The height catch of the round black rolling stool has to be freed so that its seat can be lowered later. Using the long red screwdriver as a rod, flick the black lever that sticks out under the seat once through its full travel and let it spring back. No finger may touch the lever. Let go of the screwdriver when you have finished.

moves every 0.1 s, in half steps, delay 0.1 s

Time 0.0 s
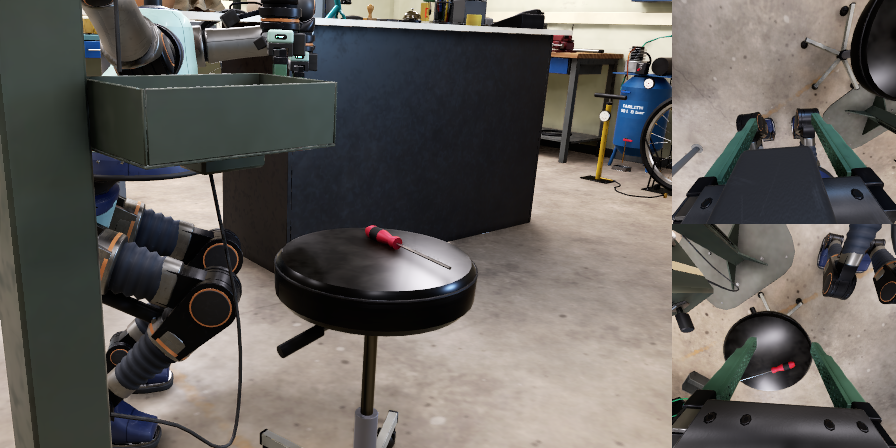C516 R477536528500600500487500599080e416482491 L480547614500600500512500401080e470504682

hold
R507504499500494500500
R518512499500484500494
R537524501500468500500
R557536501499452499495
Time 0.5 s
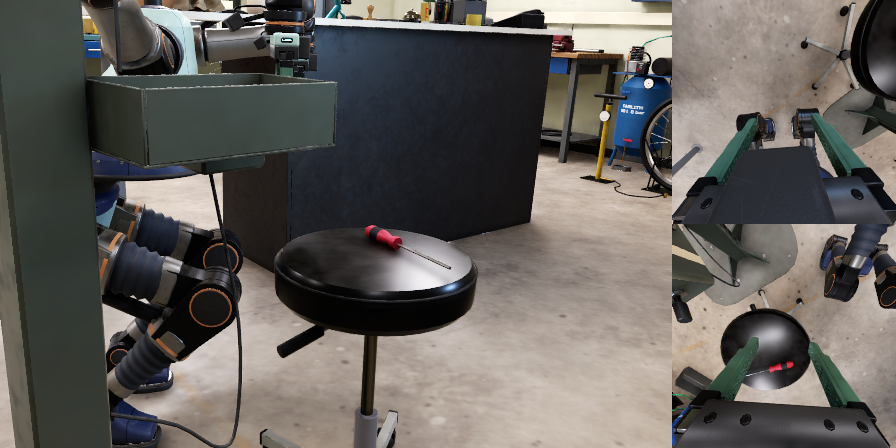C516 R480537527500600500479500598074e418483491 L480547614500600500512500401080e470504682

R569544500497438500500
R572548500497430500496
R571548501499428499500
R569548503499428499497
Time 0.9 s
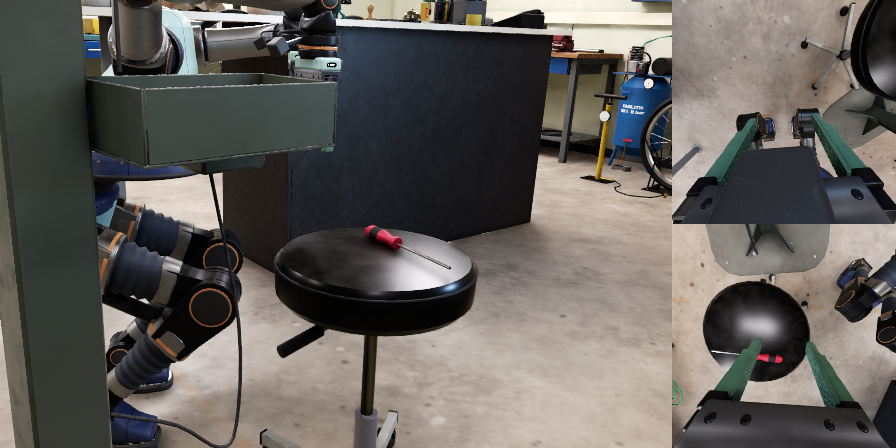C516 R495547528500600499437501577065e431482493 L480547614500600500512500401080e470504682

R566546505499430499500
R562546507499428499497
R559546507497426500500
R555544508496428499500
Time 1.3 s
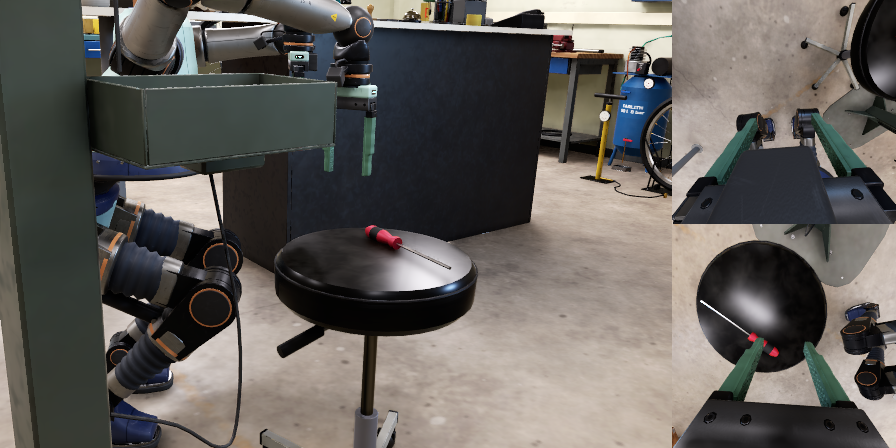C516 R509558529501600498406501534059e444481499 L480547614500600500512500401080e470504682

R552542511497430500500
R552542511497428500496
R548542509497430500500
R542540509497432500500
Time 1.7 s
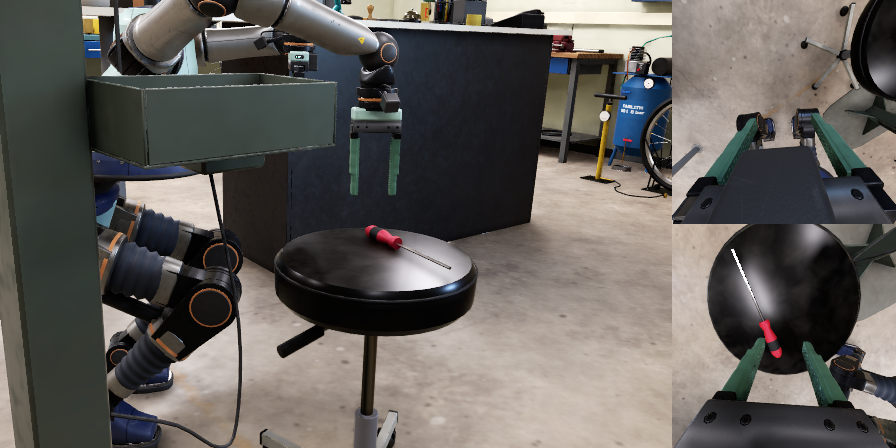C516 R520567531502600496402501481055e456484505 L480547614500600500512500401080e470504682

R535530508499446501500
R525520506499464501500
R511510503499480499500
R504504501
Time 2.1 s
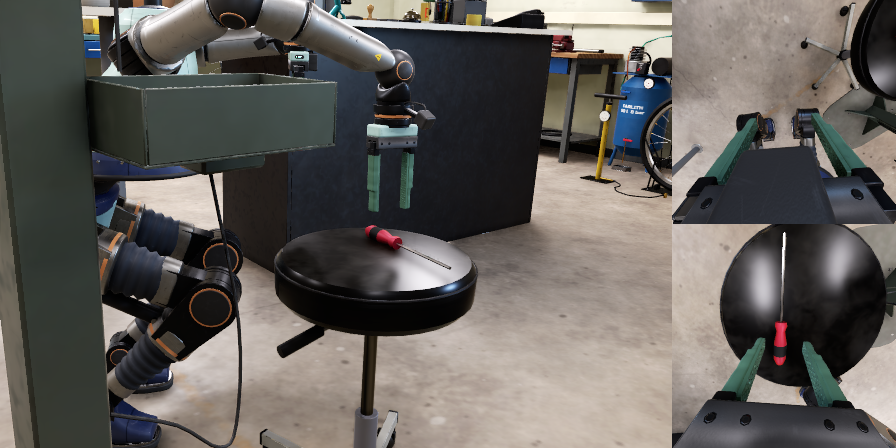C516 R527573533502600495415500448055e463488510 L480547614500600500512500401080e470504682

R500500500500500500500
hold
hold
R503508500
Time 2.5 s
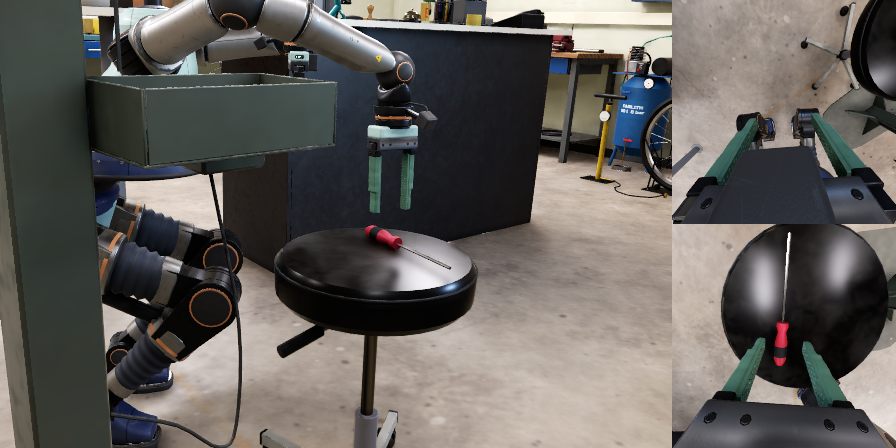C516 R527573533503600495415500447055e463488510 L480547614500600500512500401080e470504682

R504524501
R506544503499498499500
R508564503499498499460
R508564500499498499460
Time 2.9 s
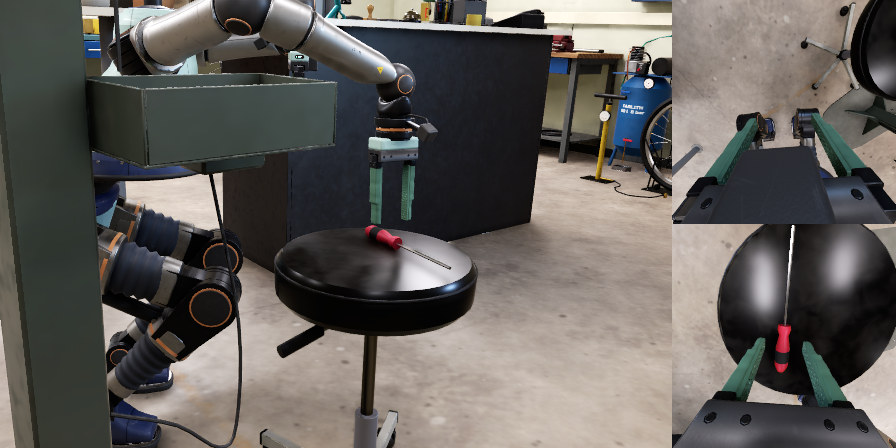C516 R528580534503600495416500446055e465490511 L480547614500600500512500401080e470504682

R504548499499498499460
R501526499500500500460
R500510500500500500463
hold
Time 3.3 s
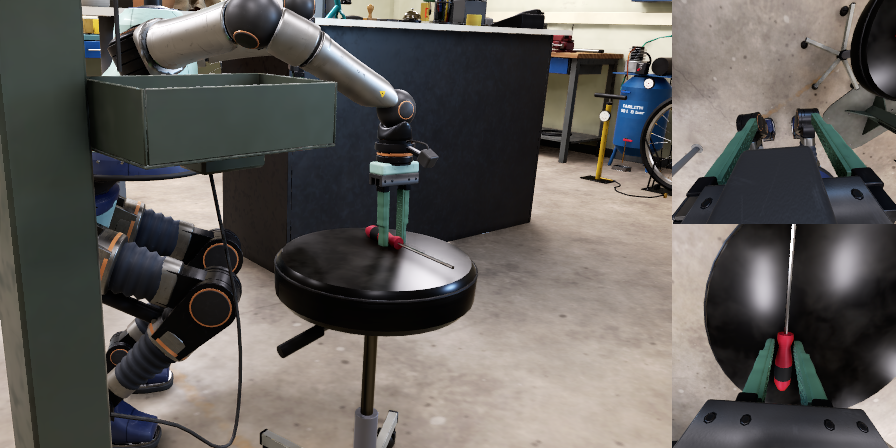C516 R529589533503600494416500446025e469495513 L480547614500600500512500401080e470504682

hold
R500498500
R500488500
R499474499
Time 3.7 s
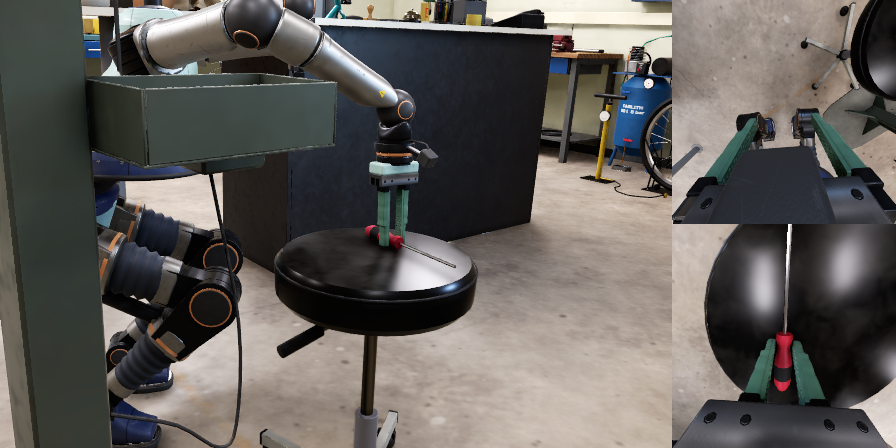C516 R529589534503600494416500446025e469495513 L480547614500600500512500401080e470504682

R487462490494494500500
R471460478490486501500
R447474462483478503500
R427488448473468504500
